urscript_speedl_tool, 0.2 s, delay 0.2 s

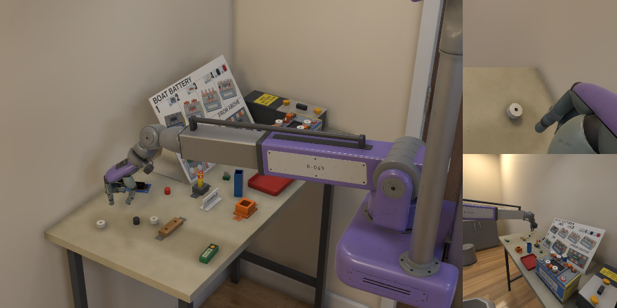R -318 1177 1746, 1 100 0, -100 1 -5, 15, tips 15 24 122, 16 71 123, 6 36 87, -8 32 78, -18 32 70. Base. Camera 1245, 0 50 86, 100 0 0

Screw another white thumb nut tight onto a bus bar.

speedl(in_tool([0.035, 0.050, 0.012, 0.00, 0.00, -0.01]), a=5)
rq_move(216)
set_thumb([0.000, 0.000, 0.000])
set_index([0.000, 0.000, 0.000])
set_middle([0.000, 0.000, 0.000])
set_ring([0.000, 0.000, 0.000])
set_little([0.000, 0.000, 0.000])
set_base([0.000, 0.000, 0.00])
